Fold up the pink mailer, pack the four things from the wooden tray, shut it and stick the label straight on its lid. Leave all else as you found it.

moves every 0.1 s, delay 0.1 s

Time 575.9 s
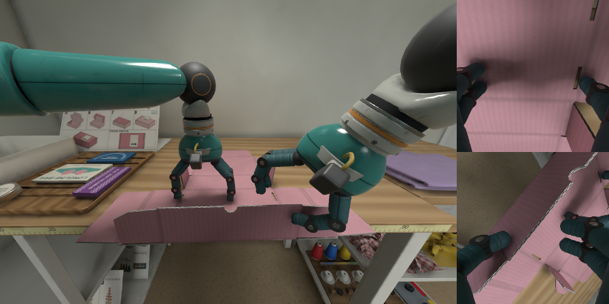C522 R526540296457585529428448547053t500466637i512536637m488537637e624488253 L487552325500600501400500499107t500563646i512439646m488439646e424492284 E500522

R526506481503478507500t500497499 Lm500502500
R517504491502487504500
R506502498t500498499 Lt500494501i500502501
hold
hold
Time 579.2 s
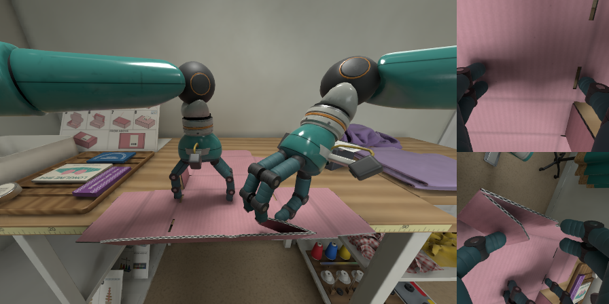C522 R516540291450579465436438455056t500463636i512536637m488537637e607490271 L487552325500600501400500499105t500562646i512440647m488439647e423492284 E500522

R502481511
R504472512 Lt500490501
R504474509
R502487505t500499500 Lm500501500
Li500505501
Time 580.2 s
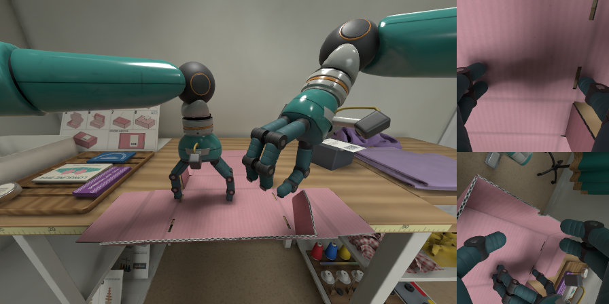C522 R518528295450579464437438453057t500463636i512536637m488537637e606485273 L487552325500600501400500499105t500561645i512440646m488439647e423492284 E500522

Rt500501499i500499498m500498498 Lt500490501i500507501m500502500
Rt500505494i500495494m500495494 L500496499t500487500i500512500m500510500
Rm500495494 L500474499i500513500m500513500
R499504506503502494500i500496496m500496496 L500453500i500512500m500512500
R496510512508505487500 L499446497500500498500t500497500i500512492m500512495
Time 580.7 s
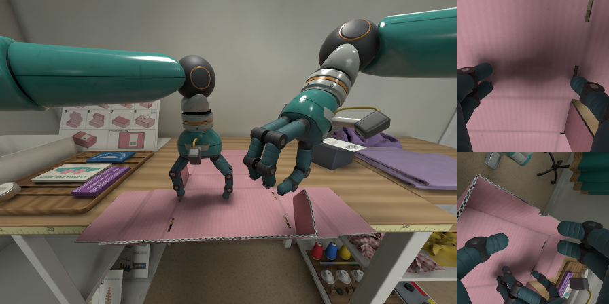C522 R518528295450579463437438453048t500467631i512532632m488532632e606485272 L487547324500600500400500500085t500551646i512450646m488447646e423490285 E500522

R493515517510507482500t500501500 L491459485500497491500t500497500i500511490m500512490
R492515518510508481500t500499504i500498500m500498500e477484516 L483474470501495483500t500495498i500505494m500507494e447501480
R491516518511509481500t500497503i500500501m500500501e474485516 L476488459502493477500t500492493i500502496m500504495
R492515518511508481500t500501500i500499500m500499500 L475495455502493474500t500491492i500501500m500501500
R493520517510508482500t500502497i500501500m500501500 L475500453502493474500t500486500i500510497m500510496
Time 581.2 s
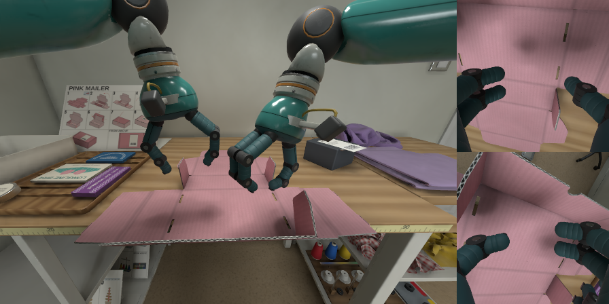C522 R515535304474595484416469455046t500466632i512530631m488530631e596478280 L481528313522598504403522494063t500543643i512463638m488463638e403486277 E500522

R493525518511508482500 L475501453502492474500t500501501i500500499m500500499
R495533513508506486500 L480503452501494478500t500500497i500499500m500499500
R497539506504503493500 L485507450500496485500t500494495i500503499m500503499
R500538502 L494519459500498492500t500501496i500498500m500498500
R501530500501500500500 L501534474t500503498i500497500
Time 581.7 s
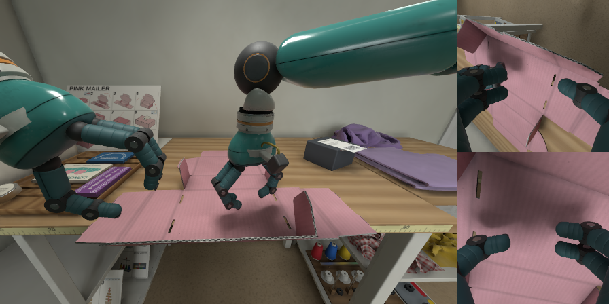C522 R513553312500600499407500463045t500468629i512531631m488531631e580482285 L470529285559580513422560484048t500533637i512468636m488467636e370493240 E500522

R500518500 L504532489
L504518500
R501509500t500500501 L499507510499504500500
L493502518499509500500
Rt500501502i500502502m500502502 L493501523500512500500
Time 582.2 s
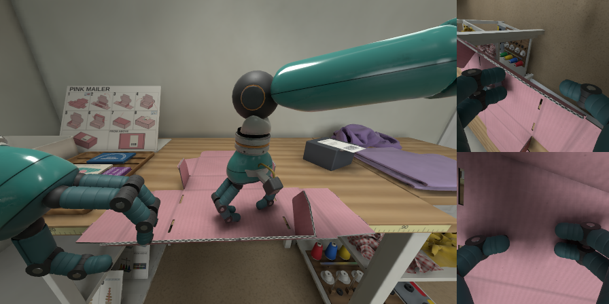C522 R512557313500600501407500463045t500468628i512529629m488530629e580484285 L470540283561579510422561487056t500537635i512464636m488464637e371497239 E500522

Ri500502503 L498501525500513500500
L504500523500513500500
Rt500501503m500502503 L509500521500513500500
Ri500503504 L514500518500513500500
Rm500503503 L518500515500513500500
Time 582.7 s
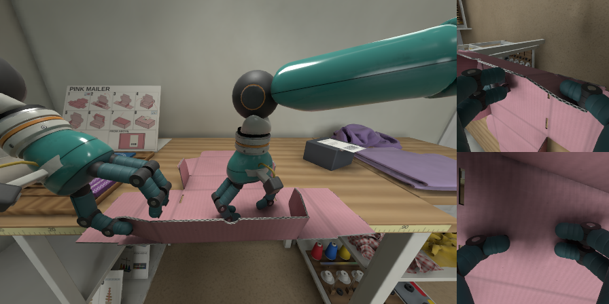C522 R512557313500600501407500463044t500468629i512530629m488530630e580484285 L472540294561579495421562507057t500538636i512464636m488464637e379500251 E500522

L520500511501513500500
L523500506501513500500
L523500501500513500500t500498500
Ri500504504 L522501496500513500500
Rm500503503 L521501491500512500500
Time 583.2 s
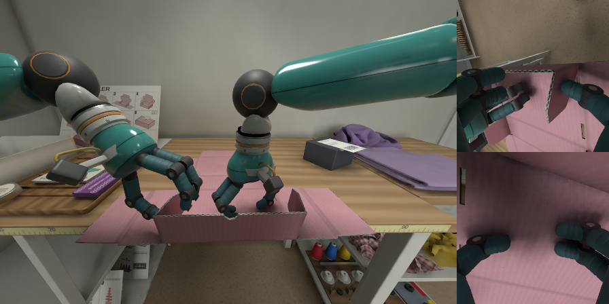C522 R512557313500600501407500463044t500469629i512530630m488530630e580484285 L482539297558579480425561526058t500539636i512464636m488464637e391503263 E500522

L519500488500512500500t500498500
L515500485500513500500t500498500
Rm500504502 L511500482500513500500
L506496491500509500500
Rt500500502i500505503 L500489505
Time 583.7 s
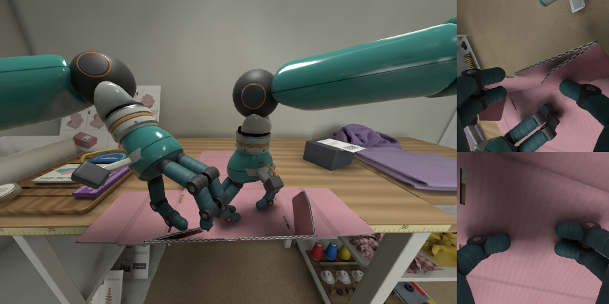C522 R512557313499600500407500463044t500469630i512530630m488530631e580484285 L491539288552579468433561543056t500537636i512464636m488464637e398503268 E500522

L496479512
L494470511499500500500
L495476508
L498490504t500501500
hold
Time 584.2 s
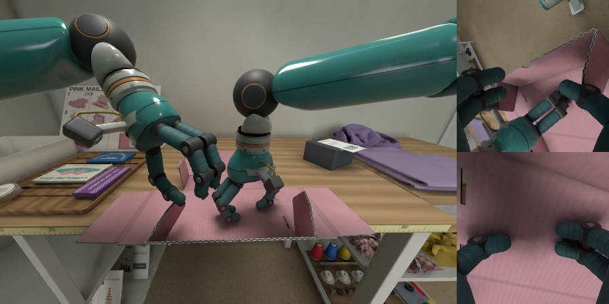C522 R513557313499600501407500463044t500469630i512530630m488530631e580484285 L489529292551579467434561544056t500537636i512464636m488464637e398498271 E500522

Rt500499502m500504502
hold
hold
Ri500505504
L499501502
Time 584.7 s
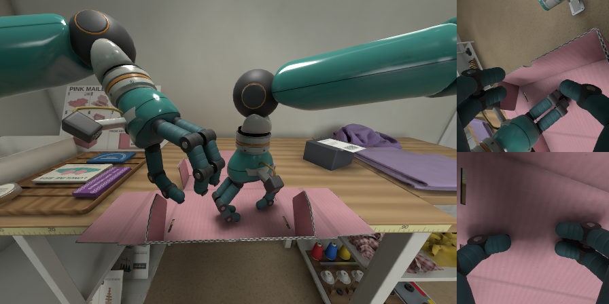C522 R513557313499600500407500463044t500469630i512530630m488530631e580483285 L489528292551579466434561543057t500538636i512464636m488464637e399498271 E500522

hold
Rt500498502
Ri500506504
hold
L498500507500498502500t500497496i500505494m500504494
L491499525500492510500t500495494
Rm500505502 L486499541501487517500i500505496m500504496
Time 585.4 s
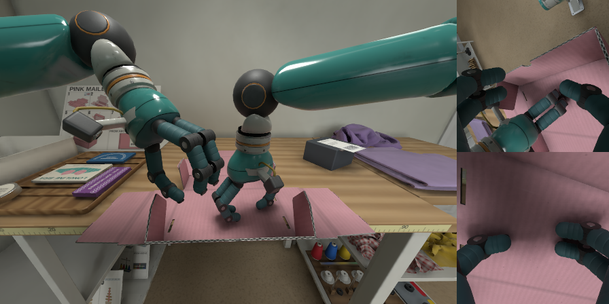C522 R513557313499600500407500463044t500469630i512530630m488530631e580484285 L489528293551580467433560543055t500537635i512465635m488465635e399498271 E500522

Rt500498502 L484499547501485519500m500502498
L484499547501485520500t500499499
L483499548501485520500t500499500
Rt500497502 L484500548501485520500t500499502i500503499m500504499
Ri500507504 L484500548501485520500t500500501i500501500m500500501
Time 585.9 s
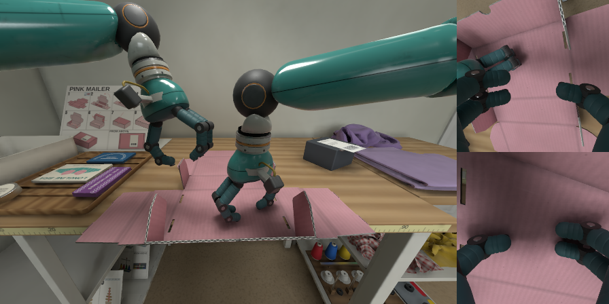C522 R513557313499600500407500463044t500469630i512530630m488530631e580484285 L480527317528594479408532522046t500532629i512470631m488470630e408485281 E500522

L485503545502485519500t500498500i500503499m500503500e535477516
L487514538502488517500t500499499i500499500m500499500e534486512
L490521529501491512500m500499500
L495516515501495506500
L498505506501499502500
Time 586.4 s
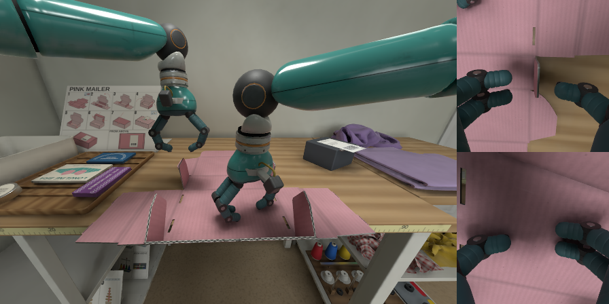C522 R512557313499600500407499463044t500469629i512530630m488531630e580484285 L472532339502599484400502498043t500531630i512471630m488471630e426477288 E500522

hold
Rt500497502i500508504
hold
hold
L500502501
hold
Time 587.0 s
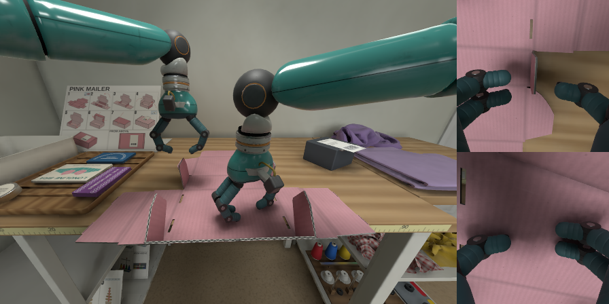C522 R512557313499600500407499463044t500469629i512530630m488531630e580484285 L472533340500599485400500497043t500531630i512471630m488470630e428477289 E500522

hold
Rt500496502 Lt500502502i500504502m500504502
Ri500509504 Lt500487504i500509505m500509505
Lt500487503i500509504m500509504
Lt500489502i500509504m500509504
Rm500505503 Lt500497501i500504504m500505504
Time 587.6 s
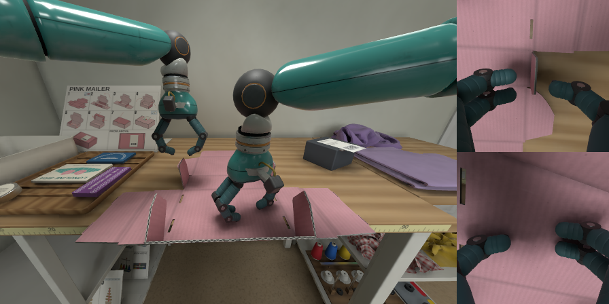C522 R512557313499600500407499463045t500469629i512530630m488531630e580484285 L472533340500599485400500497026t500521633i512478635m488478635e428477289 E500522

Lt500500502i500501505m500501505
Li500497505m500497505
Lt500501503i500495505m500495505
Ri500510504 Lt500501503i500494505m500494505
Lt500502503i500494504m500494504
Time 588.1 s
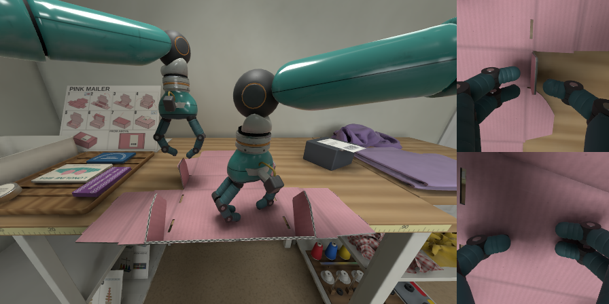C522 R512557313499600500407499463045t500469629i512530630m488531631e580484285 L472533340500599485400500497026t500520637i512476643m488476643e428477289 E500522

Lt500505504i500495503m500495503
Lt500510507
L500503501
L499510500t500505503
L498519500
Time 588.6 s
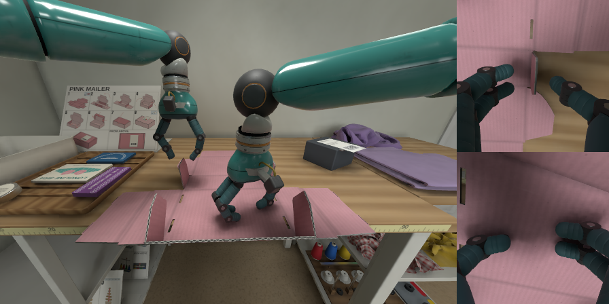C522 R512557313499600500407499463045t500469629i512530630m488531631e580484285 L472533340500599485400500497041t500529645i512471646m488471647e428477288 E500522

L498523501
L499521501
Ri500510504 L499513501
hold
Ri500511504
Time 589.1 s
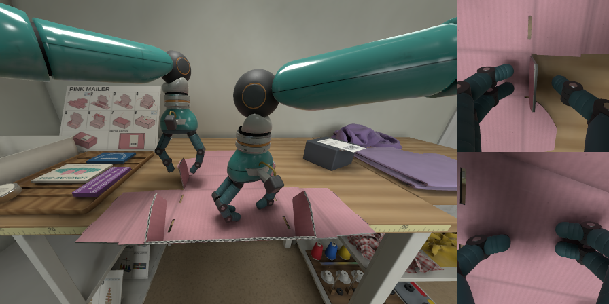C522 R512556313499600500407499463045t500468629i512530630m488531631e580483285 L471543340500599485400500497043t500530646i512471647m488471647e428482288 E500522

Rt500496502
Lt500491500i500510500m500510500
Lt500478497i500518497m500518497
Lt500477496i500520495m500520495
Lt500477494i500519494m500519494
Lt500486496i500517495m500517495
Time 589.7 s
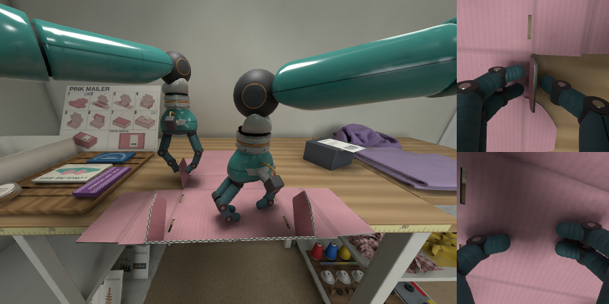C522 R512557313499600500407499463045t500468629i512531630m488531631e580484285 L471543340500599485400500497004t500510643i512488643m488488643e428482288 E500522

Lt500488496i500516494m500516494
Ri500510505 Lt500482492i500517493m500517493
Rt500497502 Lt500476489
hold
Lm500516492
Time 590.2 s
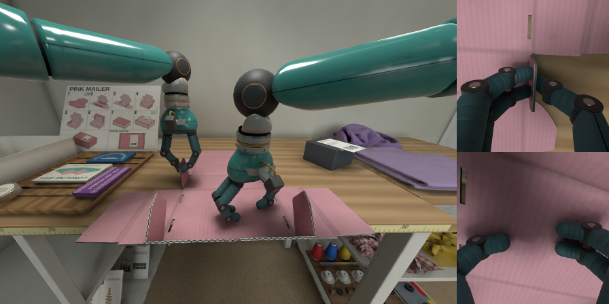C522 R512557313499600500407499463045t500468629i512531630m488531631e580484285 L471542340500599485400500497000t500507644i512493644m488493644e428482288 E500522

Rm500505502 Lt500478488
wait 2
L502501497502500500500
Rt500498502 L504499492505500500500
L503498488509500501500
Rm500504502 L502499486513500501500
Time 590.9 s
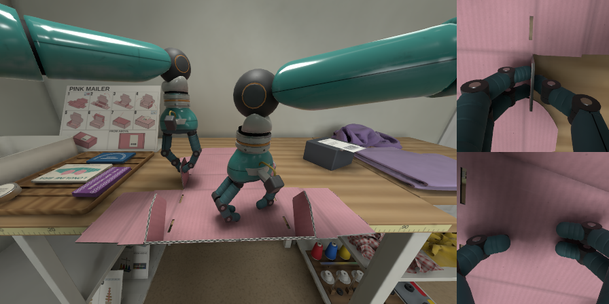C522 R512557313499600500407499463045t500468629i512531630m488531631e580484285 L472542338500599489400500497000t500506645i512492644m488492644e425482287 E500522

L501500484516500500500
L501501483517500500500
L502503483516500500500
L502504483515500500500e479501490
Ri500509505m500502502 L502507482512501500500
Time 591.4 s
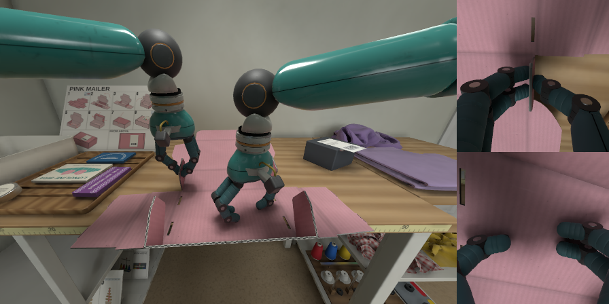C522 R512557312499600500407499463046t500469629i512532630m488532631e580484285 L472541332498598519400499496000t500506645i512492645m488492644e409484282 E500522

L502509482508501500500
Ri500508505 L501511483501500499500
L501514484494500499500
Rm500501502 L501517486489501500500
L500519488486501500500
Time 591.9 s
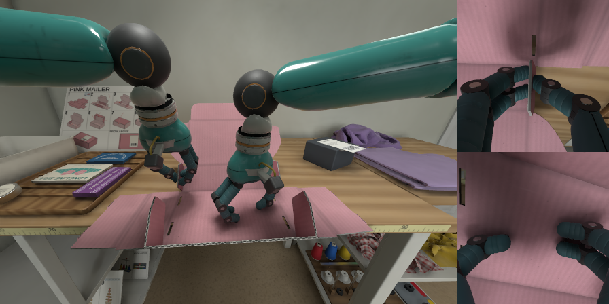C522 R512557313499600500407499463046t500469629i512532631m488532631e580484285 L473543324499596529400500497000t500506645i512491645m488493643e404485279 E500522

Ri500508505 L500520490486500499500
Rt500498502m500501502 L499520492487500499500
L499516496491500500500
Ri500508505m500501502
hold
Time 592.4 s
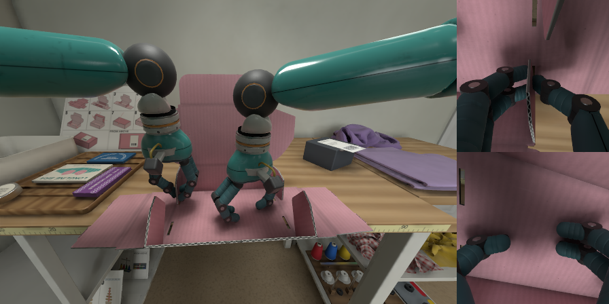C522 R512557313499600500407499463046t500468630i512531631m488531631e580484285 L473548320500599512400500497000t500505644i512490646m488493643e406487280 E500522

Rm500500502
R502507500t500496504i500512507m500504505
R502488500t500491512i500524516m500515516
R502468500499502499500t500475518i500529516m500522517e503479503
R504456500498508501500t500474511i500531508m500527509e508474502
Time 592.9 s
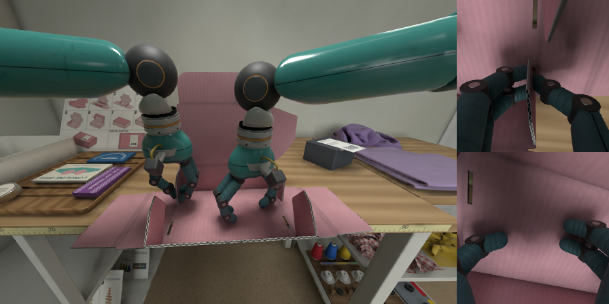C522 R513552312499600500407499463066t500461638i512547643m488542642e581482285 L473548320500599512400500497000t500505644i512490646m488493643e406487279 E500522

R509457500495514502500t500475503i500518501m500520501e514477499
R513471499493520504500t500478498i500513499m500517499
R515482499492523505500t500486499i500506500m500513499
R517491499491525505500
R516494499491525505500
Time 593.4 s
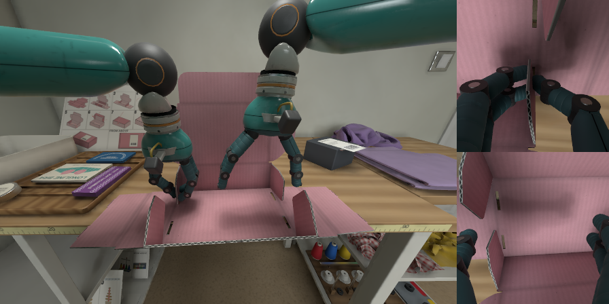C522 R520534311490599490400490501126t500425645i512574646m488574647e591473283 L473548320500599512400500497000t500505644i512490646m488493643e406487280 E500522

R516496499491525506500
R516497499491525506500
R516497499491525505500
R517497498492524505500
R517498498492524505500e524499484
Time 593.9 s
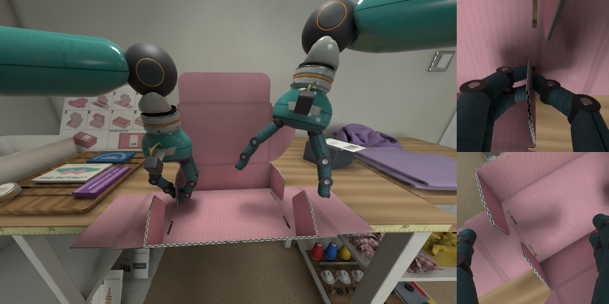C522 R528531310474595484414484548126t500425646i512574647m488574647e604475276 L473548320500599512400500497000t500505644i512490646m488493643e406487280 E500522

R517498499491525506500e523498483
R516497499491525506500
R516498498492525505500
R516498498492524505500
R516498498491524506500
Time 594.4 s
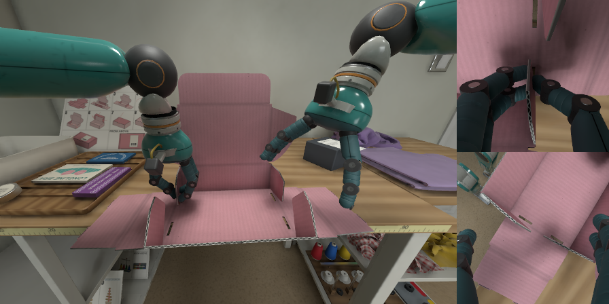C522 R536530308459590486443486581126t500425646i512574647m488574647e614474268 L473548320500599512400500497000t500505644i512490646m488493643e406487279 E500522

R517499499491524507500
R517500500491524509500
R516503501491523511500
R515507503492520514500
R512514506493515518500e513515480
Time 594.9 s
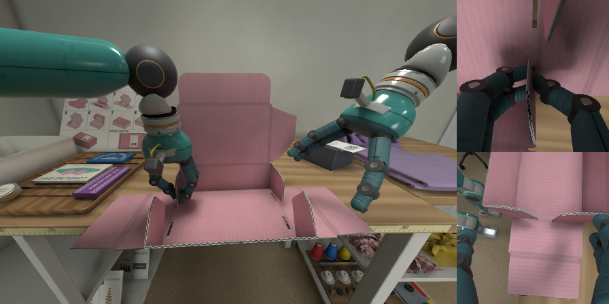C522 R545530308437578496489496599126t500425646i512574647m488574647e627476253 L473548320500599512400500497000t500505644i512490646m488493643e406487279 E500522

R509521509494510522500e507526484
R506525512496505525500
R504525513499501524500
R501519508500500515500
hold
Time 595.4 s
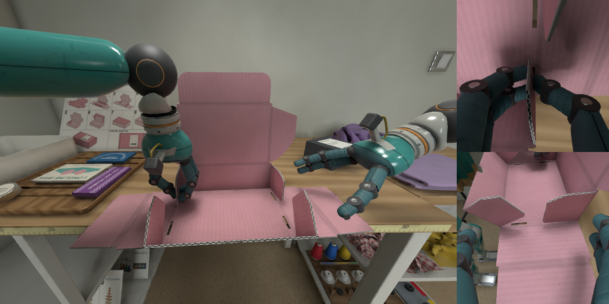C522 R547539313413549498498500600126t500425646i512574647m488574647e627491248 L473548320500599512400500497000t500505644i512490646m488493643e406487279 E500522

hold
R500501500500500500500
hold
R500501501
hold
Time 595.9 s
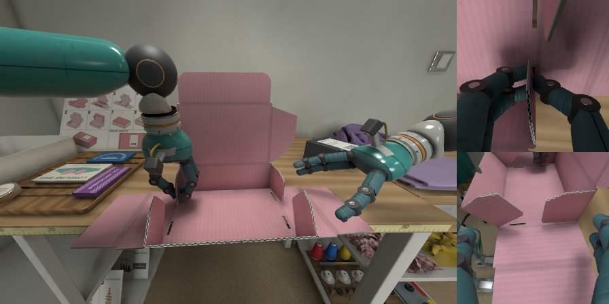C522 R547540313412547498498500600126t500425646i512574647m488574647e626494248 L473548320500599512400500497000t500505644i512490646m488493643e406487279 E500522

Rt500495498i500505498m500504498
Rt500486492i500514493m500514493
Rt500478484i500522486m500523486
Rt500478482i500523484m500523484
hold
hold
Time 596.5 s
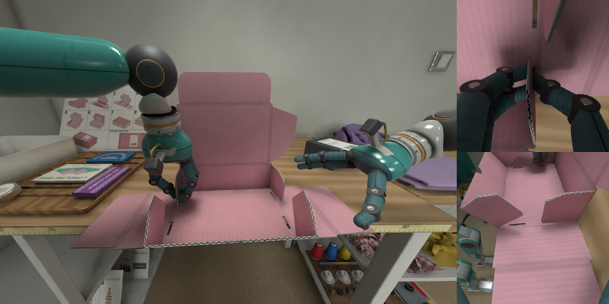C522 R547540313412547498498500600126t500402629i512597633m488597633e626494248 L473548320500599512400500497000t500505644i512490646m488493643e406487279 E500522

Rt500498498
hold
R499502501
R493510501502500503500
R486519502503500507500
R482523502503500508500
